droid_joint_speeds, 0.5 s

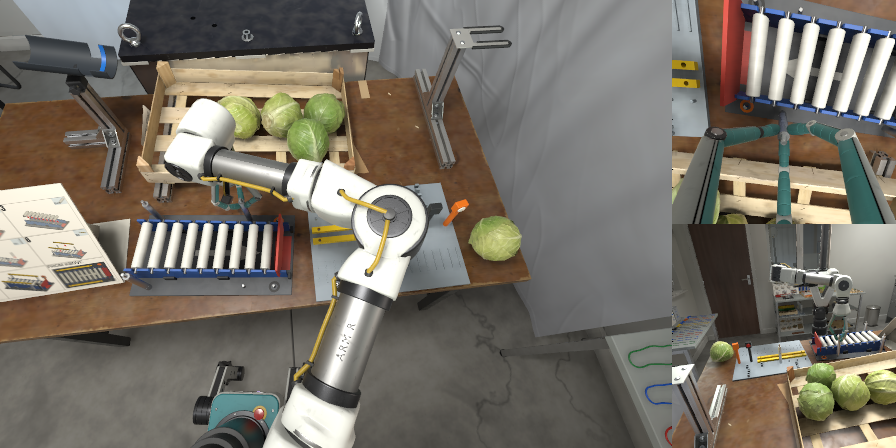R joints 111 26 -102 101 100 -80 0, 617 -30 122, 1 3 -100, 31 95 4, 9, tips 0 -12 198, 10 5 198, -9 5 198. Torso joints 254. Base. Camera 227 -263 868, 41 -2 -91, 3 -100 3

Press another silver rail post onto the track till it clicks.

[-0.04, 0.00, -0.02, 0.01, -0.04, 0.03, 0.01, 0.85, 0.000, 0.000, 0.000, 0.000, 0.000, 0.000, 0.000, 0.000, 0.000, 0.000, 0.000, 0.000, 0.000]
